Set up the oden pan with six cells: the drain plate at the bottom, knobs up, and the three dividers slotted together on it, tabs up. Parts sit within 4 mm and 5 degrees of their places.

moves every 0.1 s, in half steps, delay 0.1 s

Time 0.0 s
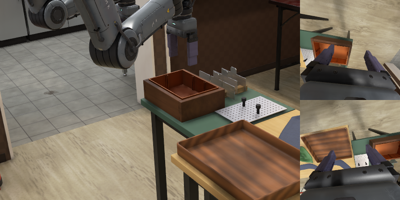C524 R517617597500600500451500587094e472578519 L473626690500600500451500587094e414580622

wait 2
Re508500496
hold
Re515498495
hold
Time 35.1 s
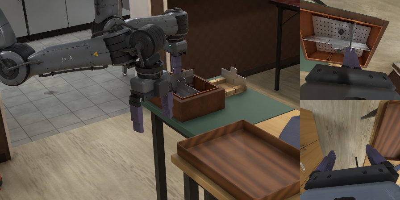C524 R492632523500600500572500569094e406593543 L517666694500600500451500587001e460600636

L500528500
L500518500
L500508500
L500502500
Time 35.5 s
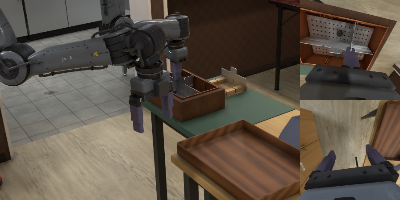C524 R492632523500600500572500569094e406593543 L517672694500600500451500587001e466600630

hold
hold
L500502500500500500512
hold
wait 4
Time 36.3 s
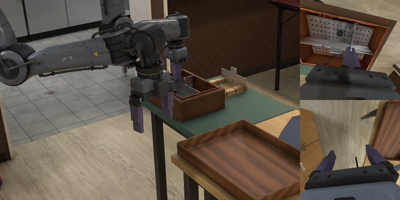C524 R492632523500600500572500569094e406593543 L516672694500600500451500587009e467600629

hold
hold
L500486500
L504470502500502500515
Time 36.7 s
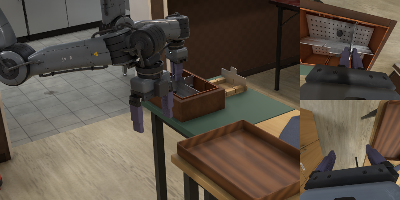C524 R492632523500600500572500569094e406593543 L517672694500600500451500587013e467600629

L518460509500514500500
L540460517500530500500
L567476528500548500500
L587498536498564499500
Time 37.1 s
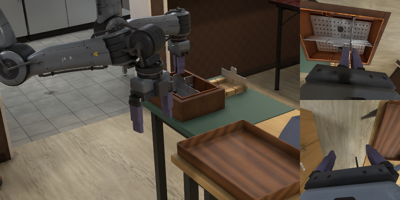C524 R492632523500600500572500569094e406593543 L521664696500600501461499592013e461600639

L597506538498572499500
L599508539500572500500
L596508540500572500500
L596508540501572498500
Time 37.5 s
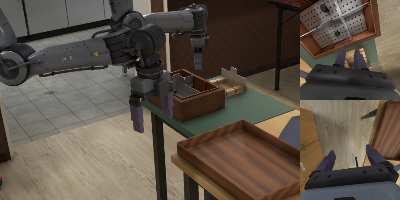C524 R492632523500600500572500569094e406593543 L541665704499600500513500599028e477599648

L599508539501572498500e586468542
L597508538501572498500e588458547
L593506536499568497500
L582506533499560497500
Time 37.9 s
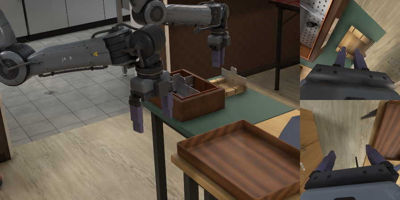C524 R492632523500600500572500569094e406593543 L563667713499600500564501577028e496592658

L559504524501544498500
L538502514501528498500
L518502504
L504502502500504500500
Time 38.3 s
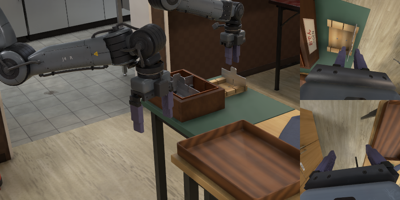C524 R492632523500600500572500569094e406593543 L576667718499600500585500552028e508581668

hold
L500500500
hold
L500510500
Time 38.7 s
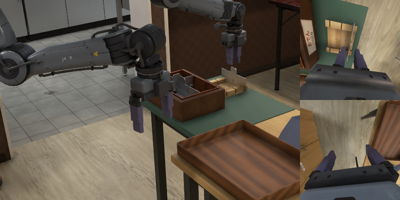C524 R492632523500600500572500569094e406593543 L577668719499600500587500549028e509581669

L500522500
L502534501
L502542501
L502536501
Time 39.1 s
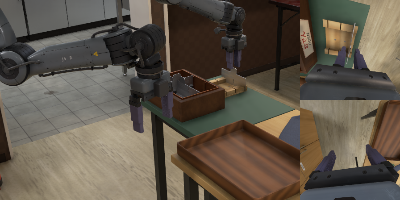C524 R492632523500600500572500569094e406593543 L577674719499600500587501549028e511578671

L500524500
L500512500
Le498500499
Le492510494
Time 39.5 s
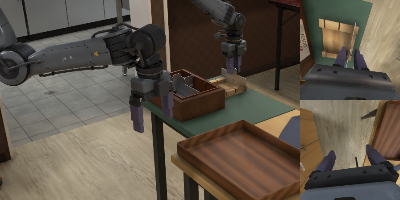C524 R492632523500600500572500569094e406593543 L577678719500600500587500549028e518568677

L496502498500500500472e497504496
L499498502e499500497
Le498500499
hold
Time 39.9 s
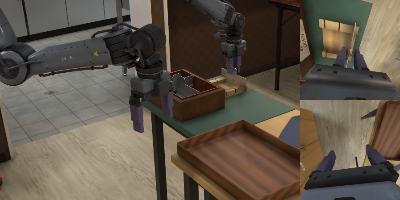C524 R492632523500600500572500569094e406593543 L577678719500600500587500549028e517570676

hold
hold
hold
hold
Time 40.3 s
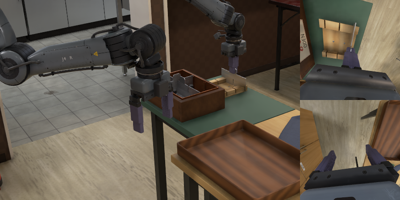C524 R492632523500600500572500569094e406593543 L577678719500600500587500549001e517570677

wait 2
L502488501
L502472501
L500448500e464554456
L500426500500498500500
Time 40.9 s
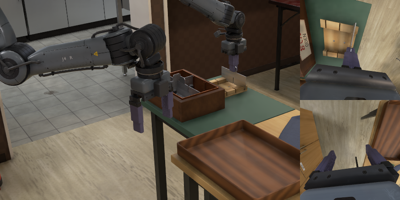C524 R492632523500600500572500569094e406593543 L577675719500600500587500549001e513575673

L494416490500486500500
L481420480500472500500
L464450465500454500500
L454482453500438500500
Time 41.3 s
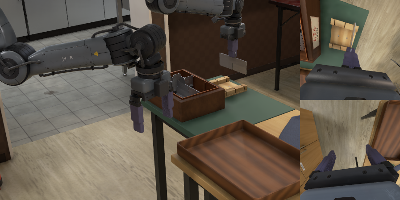C524 R492632523500600500572500569094e406593543 L575658717500600500581500558001e504586664

L451498450499430502500
L450502451499430502500
L452500452500430500500
L450502451500430500500
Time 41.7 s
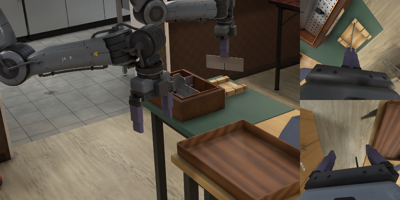C524 R492632523500600500572500569094e406593543 L566655707500600500549500587001e493593657

L450502451499430502500
L449502453499430502500e457512497
L450500451499432502500e453512501
L447500450499434502500e438514503
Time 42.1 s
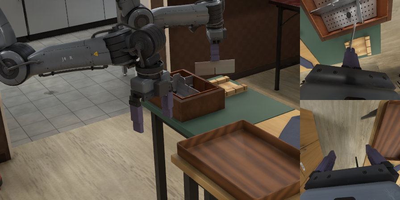C524 R492632523500600500572500569094e406593543 L553655695500600500490500599001e482597653

L432502447500450500500e419512498
L421502446500468500500e408508493
L421502453499484502500e409504487
L430500462e419500483
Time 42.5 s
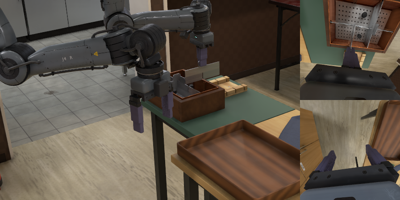C524 R492632523500600500572500569094e406593543 L539655683500600501453500588001e464599653

L450500471e443498488
L471500482e468498493
L487500494e486500497
L496500498e498500499
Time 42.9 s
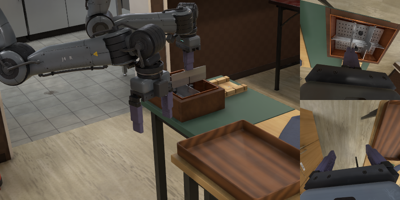C524 R492632523500600500572500569094e406593543 L527655677500600500451500587001e450599650

Le502500501
hold
hold
L500508500
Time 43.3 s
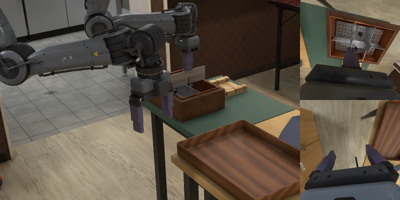C524 R492632523500600500572500569094e406593543 L526655676500600500451500587001e450599650

L500516500
L500522500
L500528500
L500534500
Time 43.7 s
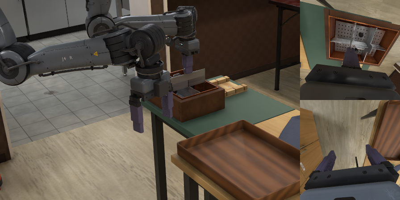C524 R492632523500600500572500569094e406593543 L526659676500600500451500587001e452599646

L500540500
L500540500
L500538500
L500530500
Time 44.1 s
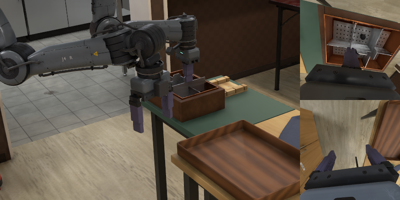C524 R492632523500600500572500569094e406593543 L526668676500600500451500587001e458600633

L500518500
L500508500
L500502500
hold
hold
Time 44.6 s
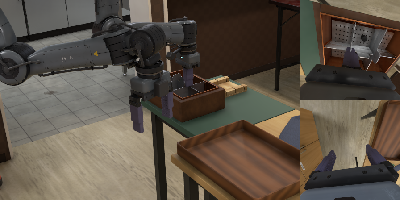C524 R492632523500600500572500569094e406593543 L526672676499600500451500587001e461599628

L500502500500500500512
hold
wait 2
L500500500
hold
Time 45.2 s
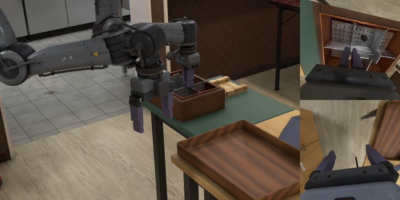C524 R492632523500600500572500569094e406593543 L526672676499600500451500587013e461599628

hold
hold
L500486500
L500474500e490506520
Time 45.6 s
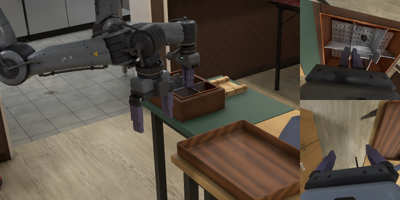C524 R492632523500600500572500569094e406593543 L526672676499600500451500587013e461599628

R499500502 L499482502e509504509
Le530502492
Le540498482
L503500499500500500500e545496475
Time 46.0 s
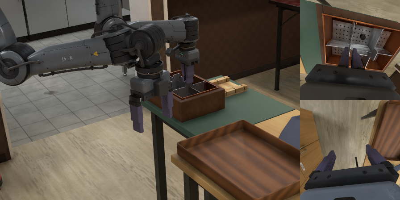C524 R492632523500600500572500569094e406593543 L526668677500600500451500587013e463599629

Le551492469
Le556488463
Le560482458
Le563476457
